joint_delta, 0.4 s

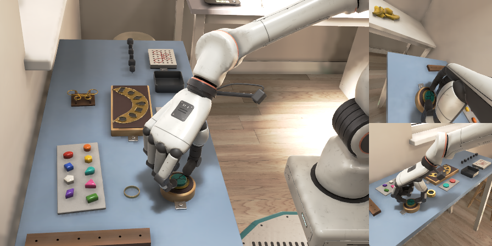R joints -5 -6 123 31 48 -86, 520 156 29, 3 3 -100, 64 76 4, 18, tips 24 37 155, 25 90 157, 9 62 105, -14 57 94, -30 56 84. Torso joints 292. Base. Camera 596 865 684, -9 -81 -57, -100 6 8

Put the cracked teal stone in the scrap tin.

R500500500500500500497t500499500i500494500m500501500r500500500l500500499 B500500500
